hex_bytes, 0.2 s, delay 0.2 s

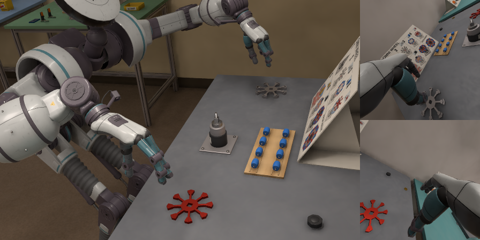R -163 613 814, 21 94 -26, 73 -32 -60, 119, tips 21 -14 152, 30 130 154, 6 130 155. L 236 664 1518, 18 98 -8, -50 16 85, 37, tips 21 -18 153, 22 -98 155, 8 -54 93. Camera 815, -6 50 86, 99 13 0

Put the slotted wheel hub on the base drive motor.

8008008008008008000008008008008008008008008008007928228CE78F84F7EBAAF800800800800800800800800800
